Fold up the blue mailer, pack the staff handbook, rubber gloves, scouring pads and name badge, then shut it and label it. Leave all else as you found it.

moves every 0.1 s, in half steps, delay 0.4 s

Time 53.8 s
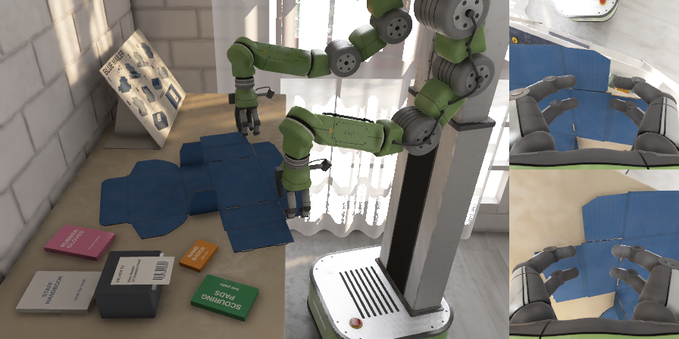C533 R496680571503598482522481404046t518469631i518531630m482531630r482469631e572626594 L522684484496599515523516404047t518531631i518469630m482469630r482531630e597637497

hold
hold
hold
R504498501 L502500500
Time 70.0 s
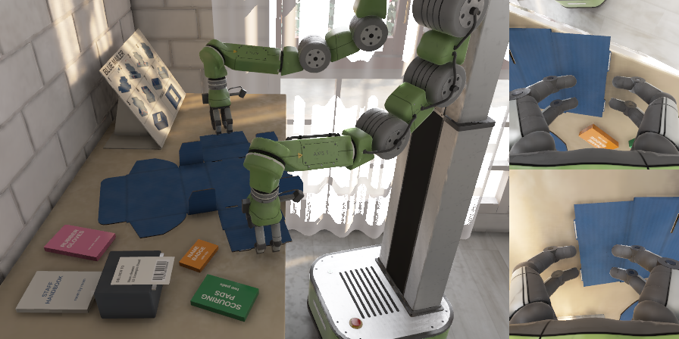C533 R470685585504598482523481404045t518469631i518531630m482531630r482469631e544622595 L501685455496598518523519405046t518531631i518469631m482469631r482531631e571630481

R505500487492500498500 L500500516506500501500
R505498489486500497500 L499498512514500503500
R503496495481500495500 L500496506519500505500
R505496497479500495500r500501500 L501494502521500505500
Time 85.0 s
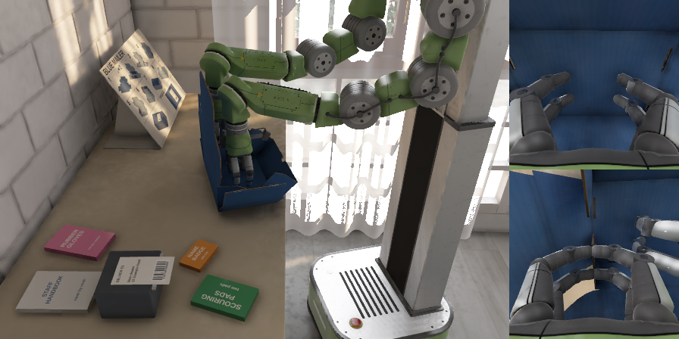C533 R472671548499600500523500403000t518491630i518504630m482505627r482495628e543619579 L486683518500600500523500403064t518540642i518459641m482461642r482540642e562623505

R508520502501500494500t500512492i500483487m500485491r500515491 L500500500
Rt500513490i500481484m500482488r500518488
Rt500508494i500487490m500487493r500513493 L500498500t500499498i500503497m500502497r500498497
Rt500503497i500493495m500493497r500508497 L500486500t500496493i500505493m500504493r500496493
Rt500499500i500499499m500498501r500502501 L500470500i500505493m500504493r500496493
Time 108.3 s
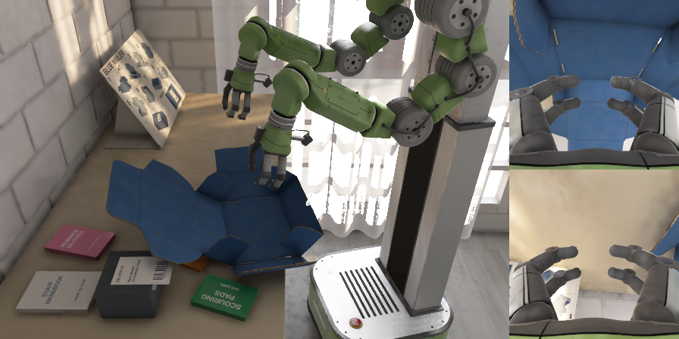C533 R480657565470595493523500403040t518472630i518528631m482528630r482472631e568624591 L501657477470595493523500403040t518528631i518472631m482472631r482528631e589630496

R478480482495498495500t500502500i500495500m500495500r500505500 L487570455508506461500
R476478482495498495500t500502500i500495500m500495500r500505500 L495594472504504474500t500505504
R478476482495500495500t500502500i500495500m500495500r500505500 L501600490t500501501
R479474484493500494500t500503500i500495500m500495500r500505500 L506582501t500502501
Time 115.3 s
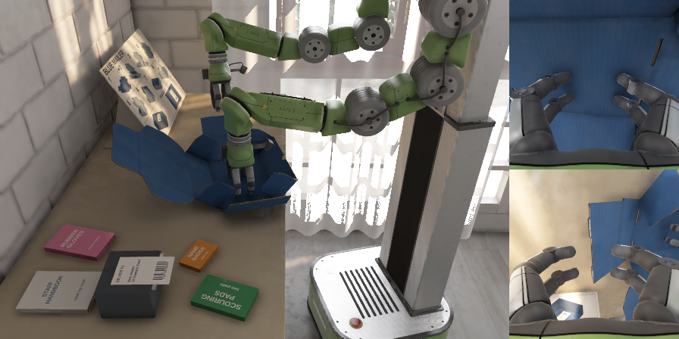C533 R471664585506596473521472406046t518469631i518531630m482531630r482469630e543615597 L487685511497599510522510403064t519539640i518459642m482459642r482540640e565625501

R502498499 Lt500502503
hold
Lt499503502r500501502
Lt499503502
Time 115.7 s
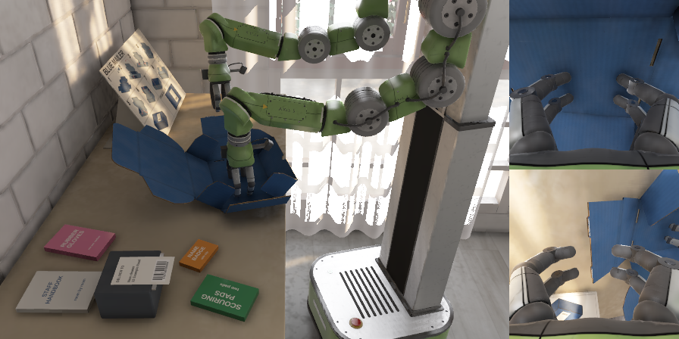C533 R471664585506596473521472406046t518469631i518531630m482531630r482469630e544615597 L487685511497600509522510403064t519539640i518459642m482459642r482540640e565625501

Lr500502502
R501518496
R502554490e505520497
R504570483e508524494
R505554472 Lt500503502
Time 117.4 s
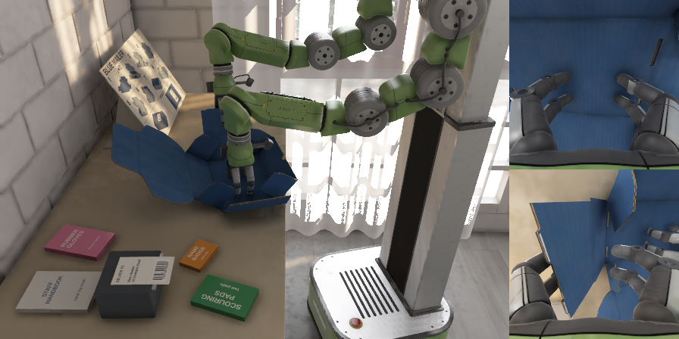C533 R478662558506596474522473406046t518469631i518531630m482531630r482469630e548617589 L487684511497600509522509403065t518540641i518459642m482459642r482540641e565625501

R513498439
R509504457
R504504474t501502499 Lt500504502
hold
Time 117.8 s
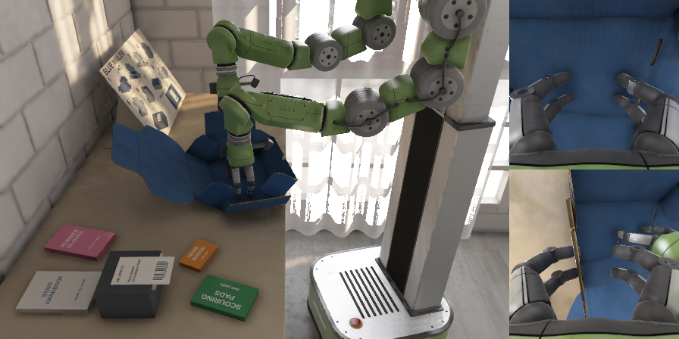C533 R482659541506596474522473406046t518468631i518531630m482531630r482469631e548617584 L487684511497600509522510403065t518540641i518459642m482459642r482540641e565625501

R497500514
R490498549
R482498580
R476500603e499486535 Le507512496
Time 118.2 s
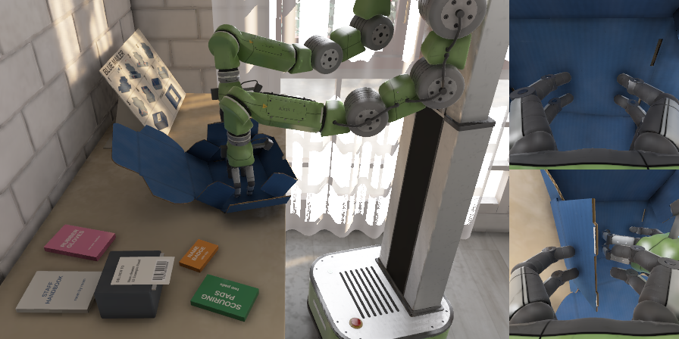C533 R483659537506596474522473406046t519468631i518531630m482531630r482469630e548618582 L487685511498600509522509403065t518540641i518459642m482459642r482540641e565625501

R474490613e495476536 Lt500505502e507514496
R474466617t499500500
R479446592
R489438543
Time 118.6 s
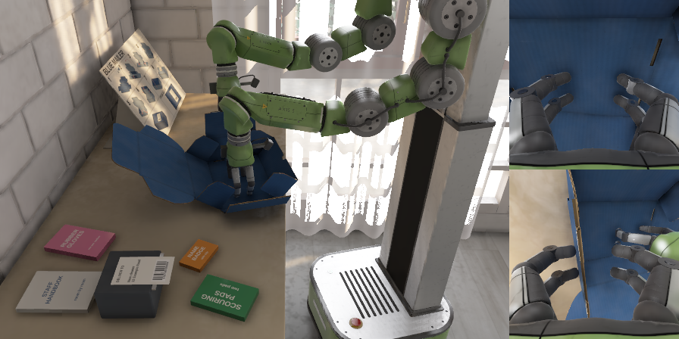C533 R479658552506596473522472406045t519470630i518531630m482531630r482469630e548616587 L487684511498600509522510403064t518539641i518459642m482459642r482540641e565626501

R497450503 Lt500505501
R500474494
Lr500501501
hold
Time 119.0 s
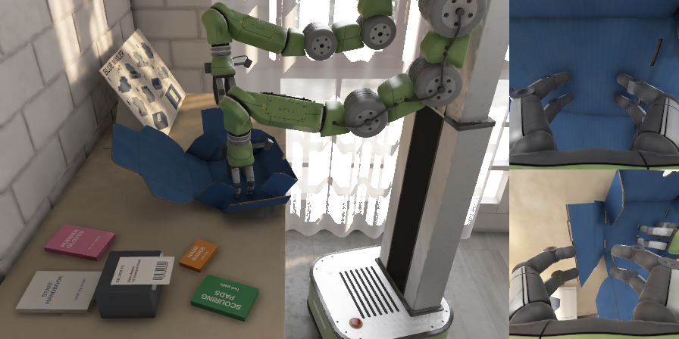C533 R475648570506596472522472407045t518470630i518531630m482531630r482469630e546609592 L487684511498600509522509403065t518540641i518459642m482459642r482541641e565626501

R500500498
R496500491501500504500t500506500i500495500m500495500r500505500
R489502477505500514500
R483504461508502525500i500495500m500495500r500505500 Lt500504502
R478506447512502536500t500502500i500495500m500495500r500505500
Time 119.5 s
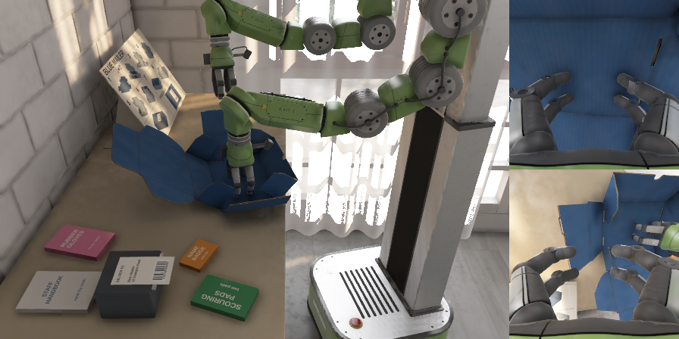C533 R475646570506596473522472406045t518470630i518531630m482531630r482469630e545607592 L487685511497600509522510403065t518540641i518459642m482459642r482540641e565626501

R469508443512504536500i500495500m500495500r500505500
R460510447512504528500t500502500i500495500m500495500r500505500
R451510450510504519500t500502500i500495500m500495500r500505500 Lr500501502
R446514453509504515500t500503500i500495500m500495500r500505500
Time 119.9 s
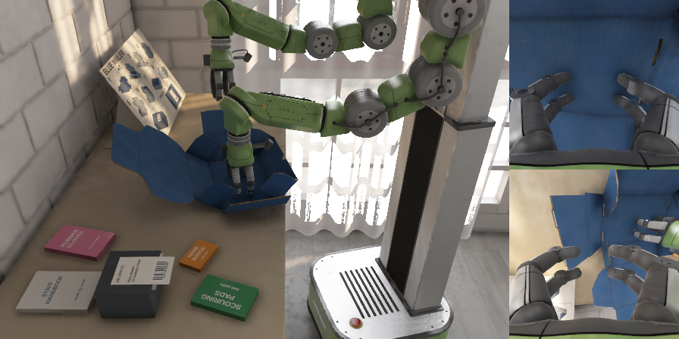C533 R472646564493597477524479405034t518475630i518526630m482526630r482474630e549613589 L487685511497600509522510403065t518540641i518459642m482459642r482541641e565626501

R445514455509504515500t500503500i500495500m500495500r500505500 Lr500501502
R445514455509502515500t500504500i500495500m500495500r500505500
R450522461507502512500t500504500i500495500m500495500r500505500
R456538468504502507500t500504500i500495500m500495500r500505500
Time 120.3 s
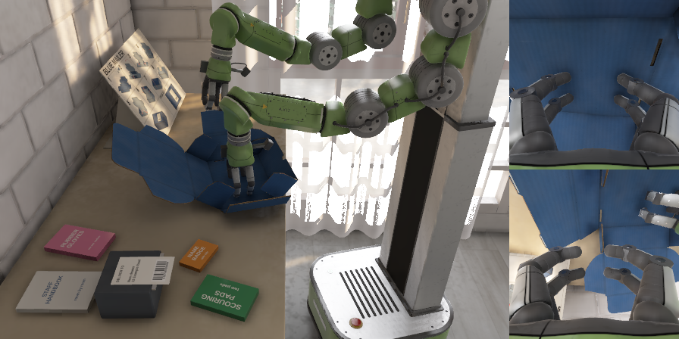C533 R463648553476596485524491403026t518477630i518520630m482520630r482480630e546616583 L487684511498600509522510403065t518540641i518459642m482459642r482540641e565626501

R464554479t500504500i500495500m500495500r500505500
R466560487t500504500i500495500m500495500r500505500
R471558493t500504500i500495500m500495500r500505500
R478546497t500504500i500495500m500495500r500505500 Lt500505502
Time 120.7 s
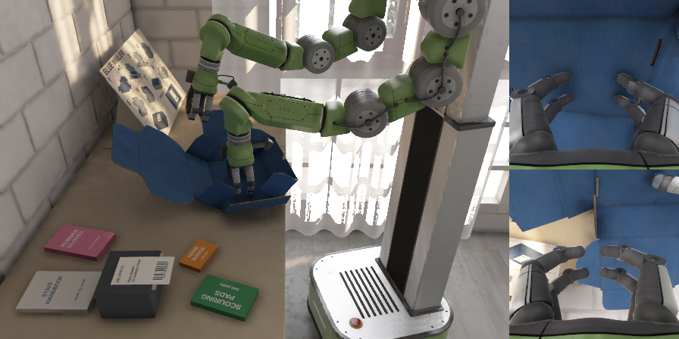C533 R452653545468594492523499403015t518482630i518514630m482514630r482486630e539617578 L487684511497600509522510403065t518540641i518459642m482459642r482540641e565626501

R490534499t500504500i500495500m500495500r500505500
R505524503t500505500
R521514505t500505500 Lr500501501
R531500508t500505500
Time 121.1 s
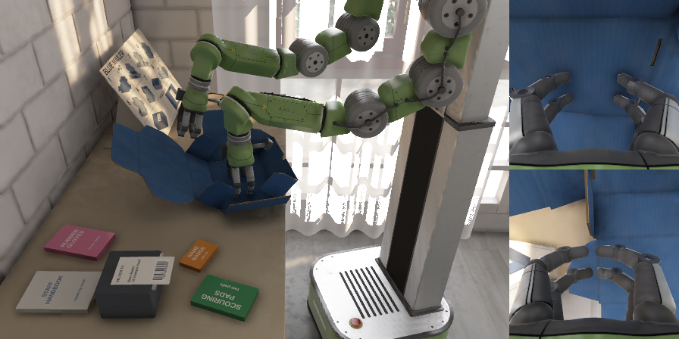C533 R446664542467594492523500403005t518487630i518508631m482508631r482492631e536619576 L487684511497600509522509403065t518540641i518459642m482459642r482540641e565626501

R541494508t500500499
R549498510t500506496i500490494m500489493r500511493
R555504512t500512491i500481486m500480485r500520485
R561510513t500517488i500476481m500474479r500526479 Lt500506501
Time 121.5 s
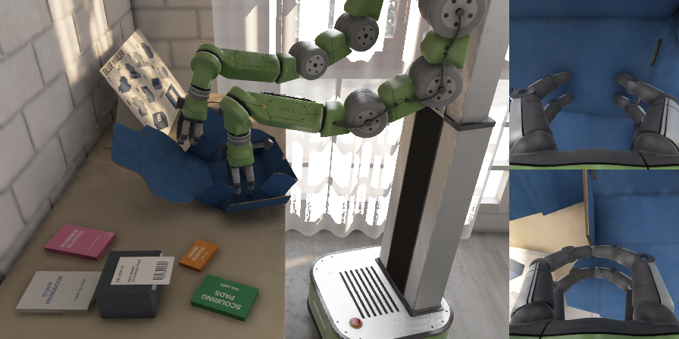C533 R447668543466594492523499403000t518492631i518505631m482507632r482494632e539621578 L487684511498600509522510403065t518540642i518459642m482459642r482540641e565626501

R565516512
R565528512502500499500t501515489
R553528511 Lr500501501
R528520505
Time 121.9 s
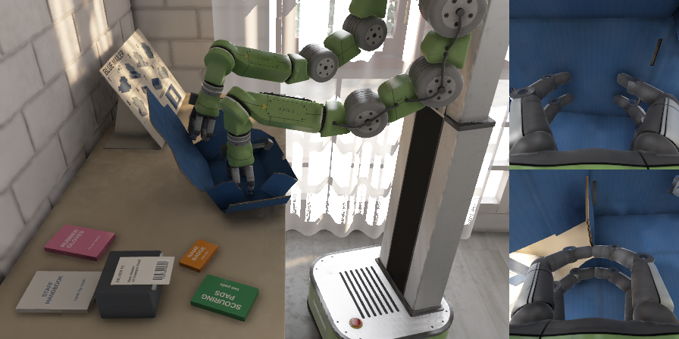C533 R459667546466594491523499403000t518494629i518503629m482506631r482495631e549625581 L487684511498600509522510403065t518540641i518459642m482459642r482540641e565626501

R508512502
hold
hold
R506514501506500477500
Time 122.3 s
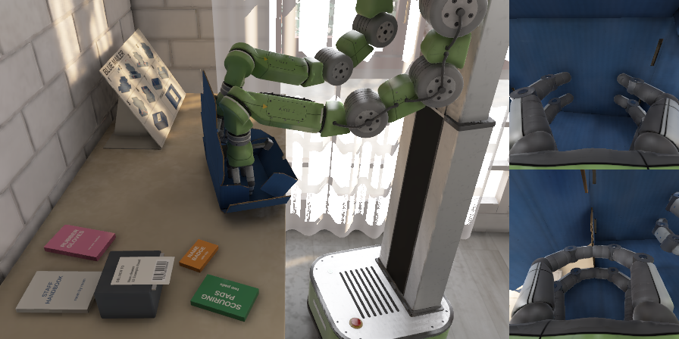C533 R469670548466594492523500403000t519494629i518504629m482505630r482495630e558629585 L487684511497600509522510403065t518540641i518459642m482459642r482540641e565626501

R514516503509500455500
R512514501509500455500
R512514501509500465500m500476481
R514518501507500473500
R516524502505500479500 L506518501t500505502
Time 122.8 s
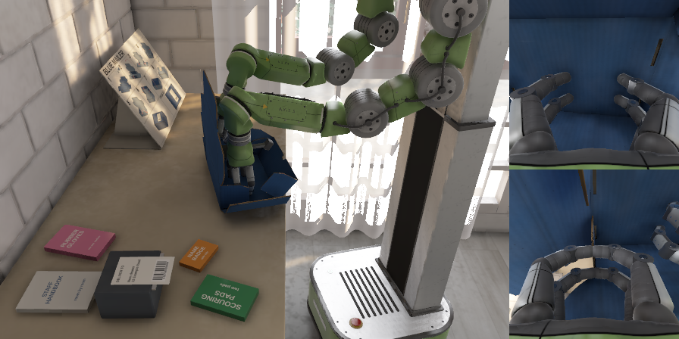C533 R471671548480598495523500403000t519494629i518503629m482505630r482495630e552625582 L487684511497600509522510403065t518540641i518459642m482459642r482540641e565626501

Rr500524481 L505500514499500498500r500500501
R512526501502500490500 L504484524490500498500
Rm500476483r500525482 L501480519
Rt499513490i500479484m500479485r500523485 Lt500497499
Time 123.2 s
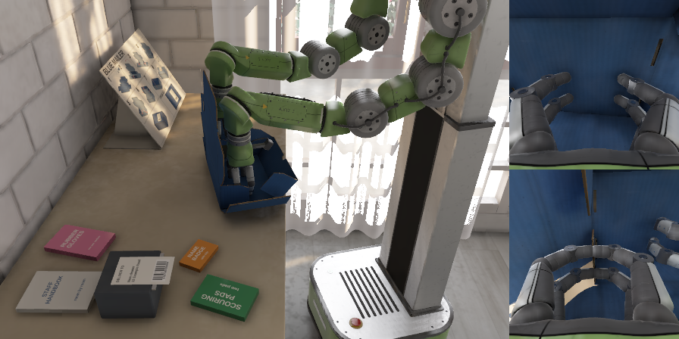C533 R473671549497600500523500403000t519494629i518503629m482505629r482495629e544619579 L487684511497600509522510403065t518540641i518459642m482459642r482541641e565626501

Rt499508493i500485489m500484490r500517490 Lt500496499
Rt500504497i500491494m500490495r500511495 Lt500496499
Rt500500499i500497498m500496499r500505499 L500498500t500496497i500503496m500503496r500497496
Rt500498500i500501500m500499501r500502501 L501484504498500500500t500495493i500506493m500505493r500495493
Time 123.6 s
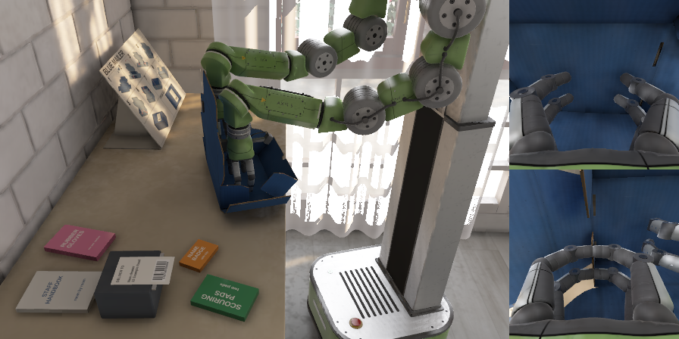C533 R473671549499600500523500403000t519494629i518503629m482505628r482494629e544619579 L487682514499600505522505403070t518545643i518459642m482459642r482541642e564625503

Rm500500502 L502468507t500496494i500505493m500505493r500495493
Rm500500502r500501502e498492500 L501450511496500499500t500497496i500505493m500505493r500496493e498494501
Rt500503498i500496497m500497500r500505500 L501438513i500504495m500505495r500496495
Rt500509494i500487490m500488494r500513493 L499434512497500497500t500498498i500505497m500505497r500495497
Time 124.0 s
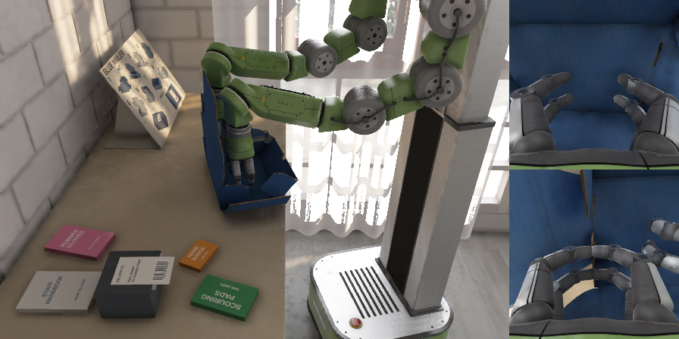C533 R473671548499600500523500403000t518491630i518504630m482505627r482494627e544619579 L487681514499600505522505403059t518538639i518463638m482463638r482537638e564624503

Rt501514489i500480482m500481486r500520486 L501436511497500497500t500498497i500504499m500504499r500495499
Rt501510493i500485488m500485491r500516490 L501436511496500499500t500497497i500505500m500505500
Rt500505496i500491493m500491495r500510495 L508440508496500501500t500496498i500505500m500505500r500495500
Rt499501500i500497498m500496500r500505500 L528456495496500509500t500496499i500505500m500505500r500495500
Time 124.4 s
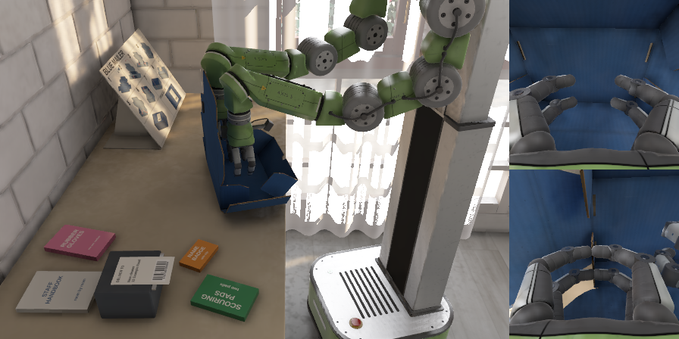C533 R473672548499600500523500403000t518491629i518504629m482505626r482494627e544618579 L487670516499600503522503403051t518535635i518468631m482469631r482532631e563621504

Rt499497501i500503501m500502503r500499503 L549476479496500517500t500496499i500505500m500505500r500495500
Rt500497502m500502504 L559486470494500523500t500496500i500505500m500505500r500495500
Rt500498501i500502501 L562488466494500523500t500494500i500505500m500505500r500495500
Rt500503499i500496498m500499502r500502501 L562488468494500523500t500495500i500505500m500505500r500495500
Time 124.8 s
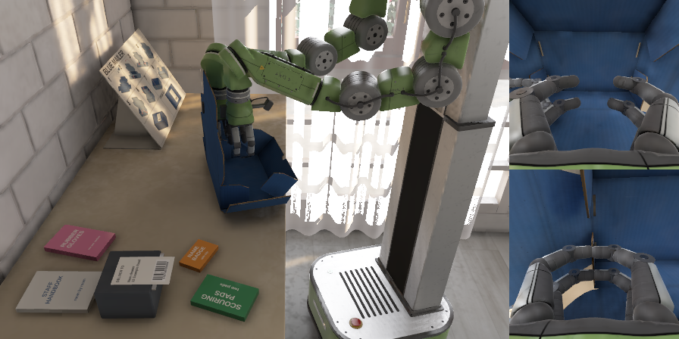C533 R473672549499600500523500403000t518492628i518503628m482506625r482494625e544618579 L489657518496600499522500403040t518530631i518475631m482475631r482526631e565616505

Rt500510494i500486491m500491495r500510495 L560490468494500523500t500495500i500505500m500505500r500495500
Rt500516489i500479483m500484488r500518487 L556498465495500521500t500496500i500505500m500505500r500495500
Rt500512492i500482487m500485491r500516490 L553504462495500519500t500496500i500505500m500505500r500495500
Rt500507496i500487492m500490496r500511496 L553510460494500517500t500495500i500505500m500505500r500495500
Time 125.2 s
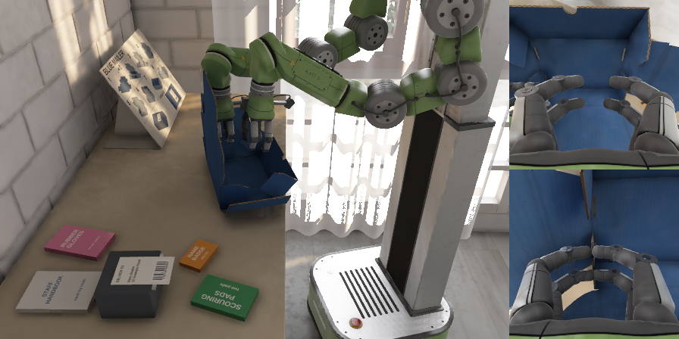C533 R474672549499600500523500403000t518489629i518506629m482506625r482493626e544618579 L500654512481598496522501403029t518525631i518480631m482480631r482521631e584624502

Rt500503498i500493496m500495500r500506500 L552514459494500517500t500495500i500505500m500505500r500494500
Rt500498500i500499499m500501503r500500503 L543522461496500516500t500495500i500505500m500505500r500494500
Rt500497501i500502501m500504505r500497504 L531528467497498512500t500495500i500505500m500505500r500494500
Rt500498501i500503501 L505540479t500495500i500505500m500505500r500494500
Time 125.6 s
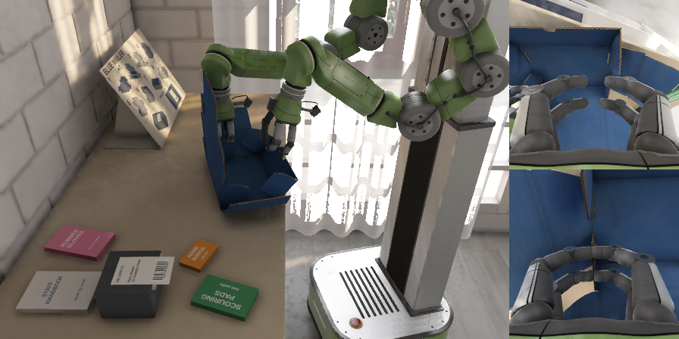C533 R474672549500600500523500403000t518493628i518503628m482506624r482493624e544618579 L511653504465594493522501402018t518520631i518486631m482486631r482515631e603630498

Ri500502501 L482548489500500502500t500495500i500505500m500505500
Rt500506497i500492495m500496499r500506499 L465540491t500495500
Rt500513492i500482487m500488493r500513492 L457524491t500495499
Rt500515490i500479484m500484489r500517489 L456510493501500496500t500495499
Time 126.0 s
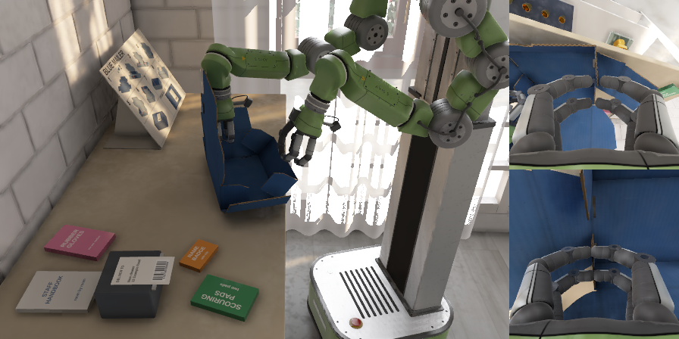C533 R474672549500600500523500403000t518490629i518505628m482506625r482493625e544618579 L519658497456589490523500403006t518513631i518491631m482492631r482508631e616633498

Rt501510493i500485489m500489494r500513493 L458502494501500490500t500496497i500508496m500508495r500491495
Rt501505497i500490494m500494499r500508499 L456504493502500484500t500498498i500504498m500506497r500494496
Rt500501499i500496498m500499502r500503502 L451508492504500483500
Rt500496501i500502501m500504505r500497505 L451514492505500479500r500495497
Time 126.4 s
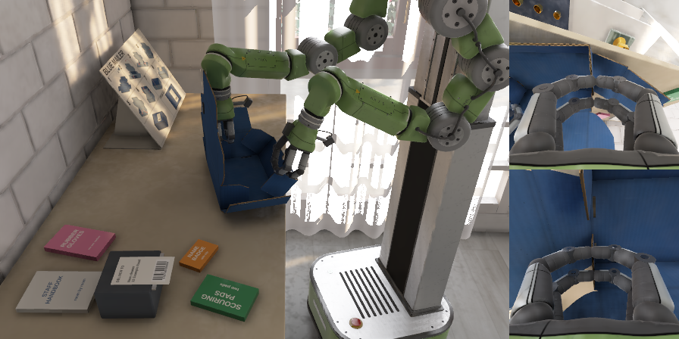C533 R474672549500600500523500403000t518493628i518503627m482506623r482493624e544618579 L511665495456589490522500403000t518508631i518495630m482494632r482507632e609635498

Rt500497501i500503501m500504505 L451518492506500475500t500498498m500505497r500496497
L456522493504500474500i500502499m500504497
R506514501t500503499i500496498m500500503r500501503 L465526493504500476500
R505504503500500498500t500510495i500486491m500492497r500509497 L478528497505500481500t500499499
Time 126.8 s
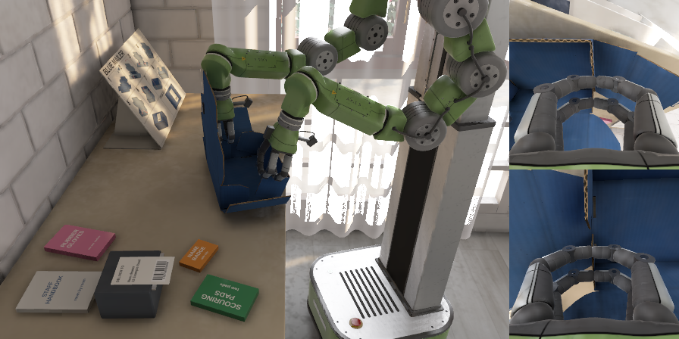C533 R474672549500600500523500403000t518492628i518503628m482506624r482493624e544618579 L502667493467594493522500402000t518508631i518496630m482494631r482506631e592633498

R507490504500500500500t500516490i500479484m500484490r500516490 L490528499503500486500
R510468509498500501500t500513492i500482487m500486491r500515490 L500522500i500501501m500503498r500496498
R509452513499500506500t500507495i500487491m500490494r500510494 L504520499500500498500r500497499
R506466510499500504500t500503498i500493496m500496499r500505498
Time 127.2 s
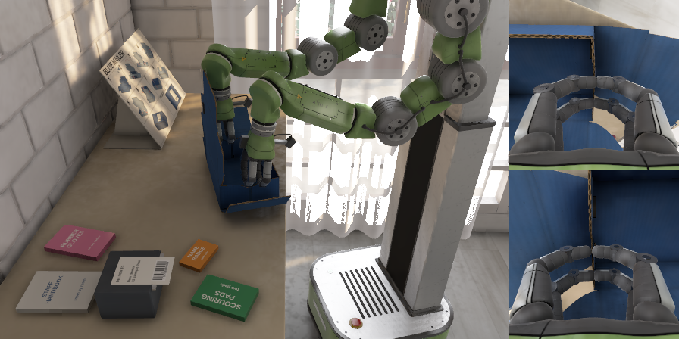C533 R474672549500600500523500403000t519491628i518504628m482506624r482493625e544618579 L494671491485599496522500402000t518508630i518496628m482494631r482506631e576629497

Rt500498503i500505503m500509506r500492505
Rt500498502i500506503
Rm500507504 Lt500499500m500502500
R500500498t500501500i500501501 Li500500501r500498500
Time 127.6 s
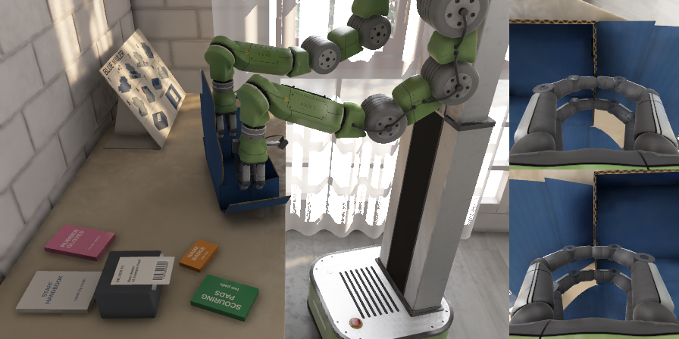C533 R476665551496600499523500403000t519493628i518503628m482506625r482494626e547617581 L493672491489599498522500402000t518509630i518497628m482494629r482506629e574628497

hold
Rt500502500i500498500m500499500r500501500
R500500498t500498500i500501499m500502499r500498500
Rt500504497i500491494m500492495r500508495
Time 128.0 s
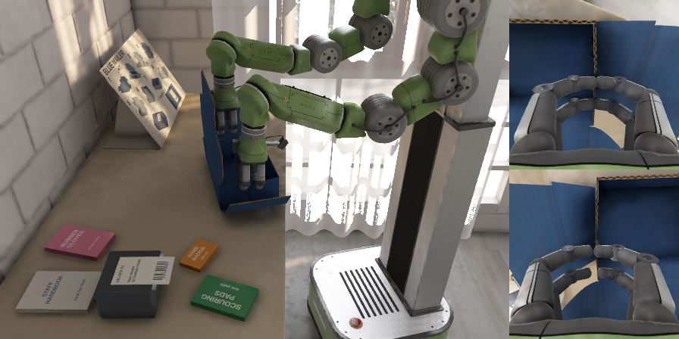C533 R475665551497600499523500403000t519492630i518508631m482514631r482486630e547617581 L493672491489599498522500402000t518509630i518496627m482494629r482506628e574628497

Rt500511492i500483487m500483488r500517488
Rt500515489i500478483m500478484r500522484
Rt500510493i500485489m500489493r500511493 Lm500501501
R501484504495500505500t500506495i500489491m500493496r500507496 L506518500500500500500r500499501
R499456514485498511500t500493500i500504499m500506502r500494502 L506516500499500504500
R497432530476498514500t500478503i500523502m500522505r500478505 L506516500499500506500
